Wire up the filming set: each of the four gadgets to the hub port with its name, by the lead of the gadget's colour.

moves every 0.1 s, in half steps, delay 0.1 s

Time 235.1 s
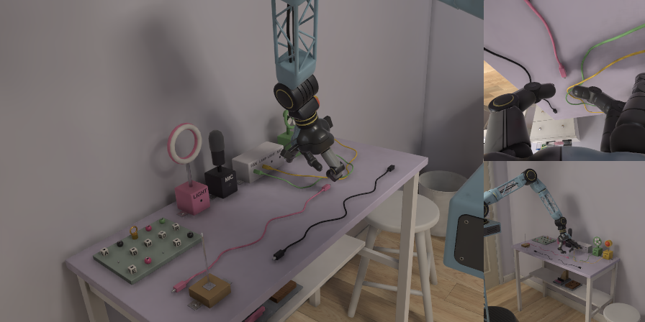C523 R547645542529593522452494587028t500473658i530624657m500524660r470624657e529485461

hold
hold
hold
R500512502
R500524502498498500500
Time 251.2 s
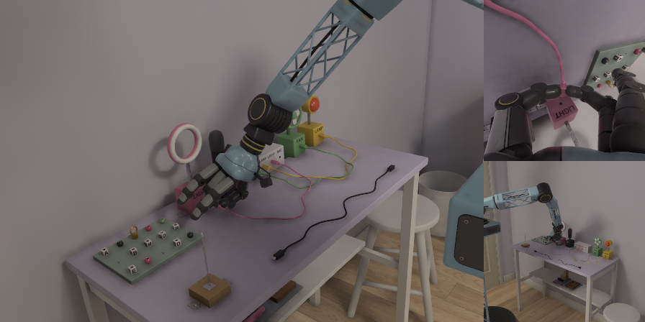C523 R472649513444583491442453433005t500483657i530594677m500511660r470594676e585507495

Rt500511495i500494502m500480487r500494503
Rt500508497m500484491r500495502
Rt500508496i500500501r500499500
Ri500503499r500503499
hold
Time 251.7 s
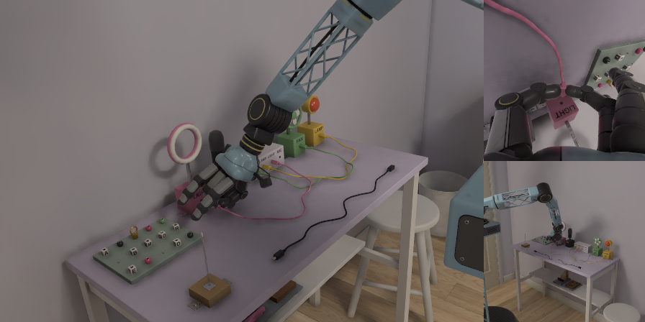C523 R472649513444583491442454433006t500482657i530590678m500511660r470589678e585507495

R492500506500498502500i500503499r500503499
R484500512500496502500
R480500519500494502500
R477498521502494502500
R482500516i500500499r500502499
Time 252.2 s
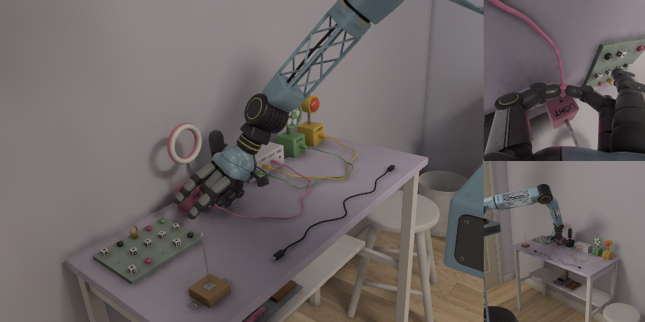C523 R468649516444582489445453431006t500482657i530594677m500511660r470593677e584511495

R488500508
R494500506
R494500504
R492500506
R488500508
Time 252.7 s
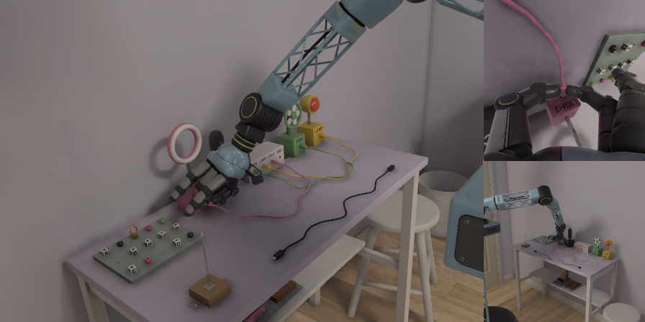C523 R466649519444582489445453430006t500482657i530594676m500511660r470594676e583513495

R486500510t500509495m500483489
R482502510500500502500t500512494i500501500m500480487
R482502510t500514493m500477484
R484502510t500516492m500475482
R486502506t500518490m500472480
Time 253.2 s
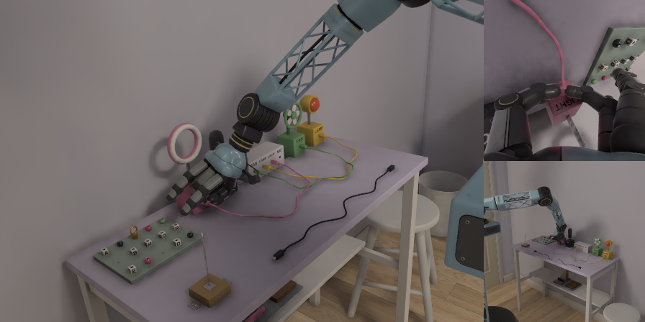C523 R464649521443581489446453431006t500482657i530595676m500511659r470594676e582515495

Rt500519488m500470477
hold
hold
R494500504t500510495m500483490
R498500502t500500501m500499500
R500500500t500499500m500500501
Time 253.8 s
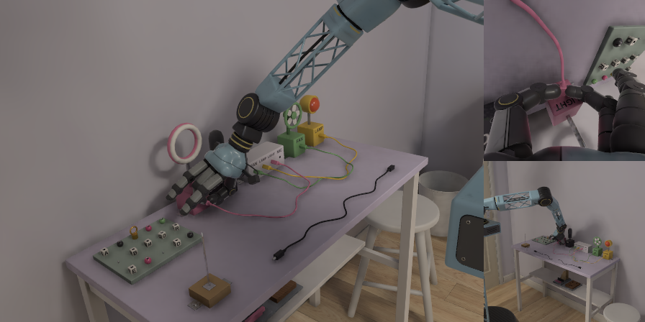C523 R464649521443581490445453431006t500482656i530595676m500511659r470594676e582515496

Rt500499500m500501500
Rt500499499
R500502498t500499500m500500499
R508498492t500495500i500502499m500504499r500502499
R518492484500498500500t500490501i500515492m500512500r500515492
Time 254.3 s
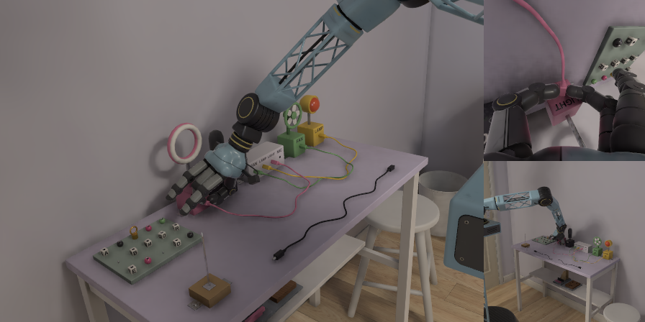C523 R464649520443581489446453430010t500480656i530595676m500513660r470595676e583514496

R533474471504490500500t500489501i500517491m500512500r500517491
R547460459506480500500t500495501i500516490m500508500r500516490
R555460447510468500500t500500501i500515489r500515489
R556472440514458500500t500505501i500514489m500498501r500514489
R554486439516450500500t500506500i500509493m500498500r500510493
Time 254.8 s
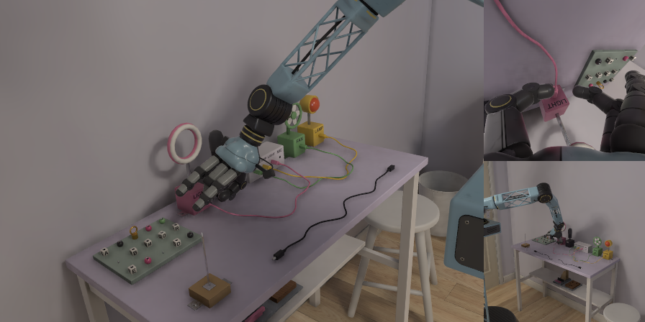C523 R475642510445582485459458419030t500472658i530618663m500525660r470617663e594504495

R554496437516446500500t500509498i500499501m500492497r500501500
R552500437516444500500t500499500i500502499m500499500r500502499
R552500437516446500500t500502499i500498502m500494498r500498502e522484497
R552500437516446500500t500498501i500503498m500502502r500502498
R552502437516446500500r500502498
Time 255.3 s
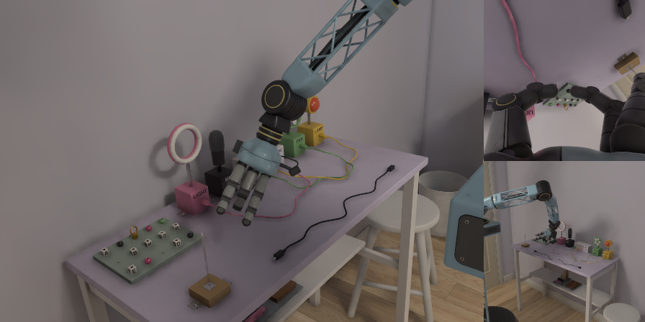C523 R489641492455586474504473404019t500477657i530623659m500519659r470623659e601499494

R552502437516446500500
R552500437516446500500r500503497
R550500437516446500500i500502498
R550502437516448498500
R545508445516452498500
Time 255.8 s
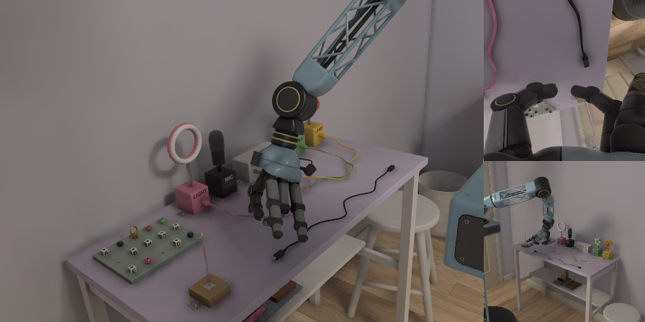C523 R504641475470590469551488415022t500476658i530623659m500521660r470623659e603493492

R535514457514458500500
R521520473508470500500
R508520490504482498500
R502514498
hold
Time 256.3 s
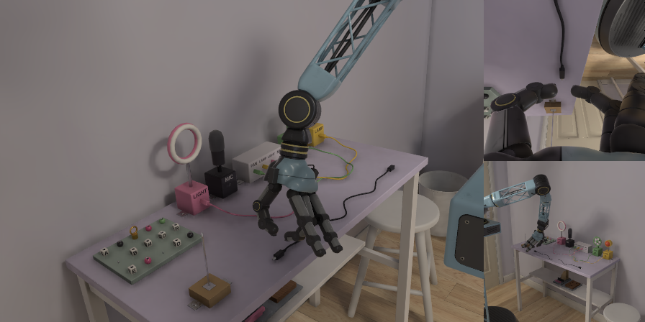C523 R510645467479593470573495432022t500476658i530623659m500521660r470623659e598492492

R500500500
hold
hold
hold
R498512500
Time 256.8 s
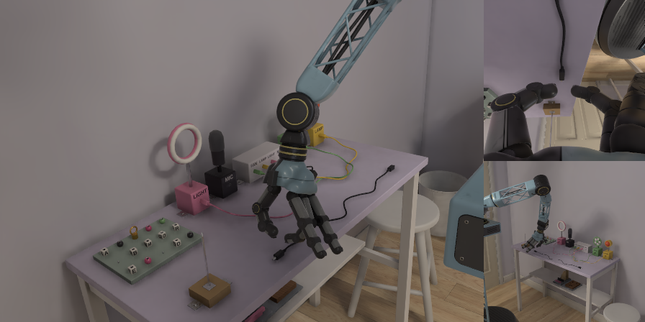C523 R510645467479593470573494432022t500476658i530623659m500521660r470623659e598492492

R498524498
R496532498
R498534498502500502500
R498532498
R498528500t500502500i500502498m500498500r500502498
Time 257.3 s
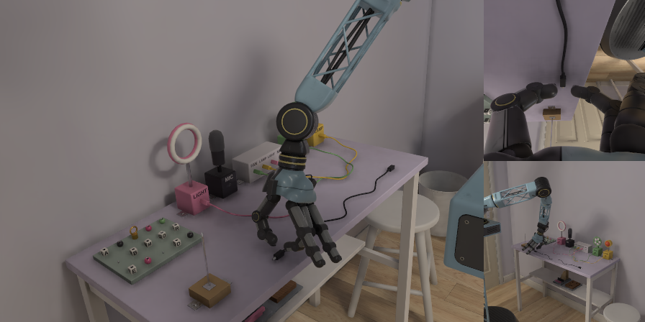C523 R510653467479593470573495432022t500476658i530623659m500521660r470623659e595497494

R500520500t500505500m500495500
R502514500t500505500m500495500
R500508500t500504500m500495500
Rm500495500
Rt500502501m500495500
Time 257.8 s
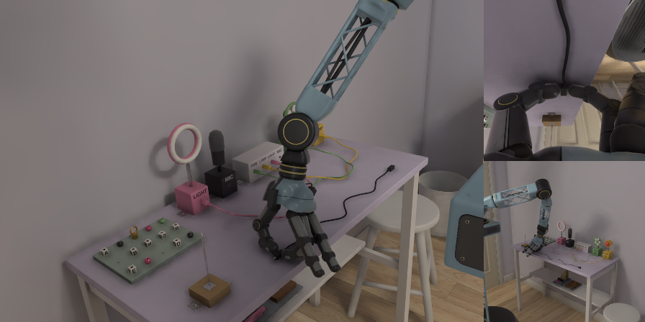C523 R509656467478593471573496432012t500481657i530622660m500516660r470622660e593499494

Rt500503501m500495500
R504506498t500502499i500502498m500495497
Rt500509495i500499500m500483489r500499500
Rt500516490i500496503m500473480r500496503
Rt500518489i500493505m500471478r500493505
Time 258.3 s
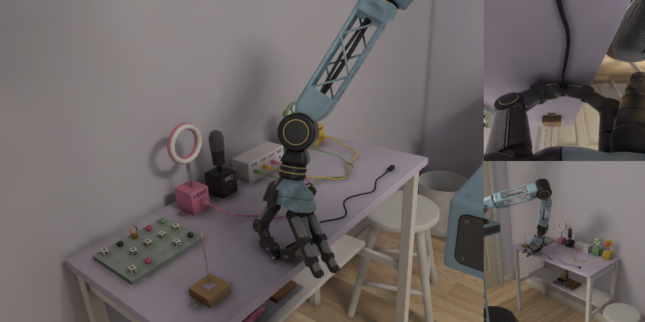C523 R509656467478593471573496432006t500483656i530617664m500512659r470617664e593499494

Rt500519490i500494504m500470479r500494504
Ri500497502r500497502
R502502498i500499500r500499500
R502498498t500518489m500470478
R502490500
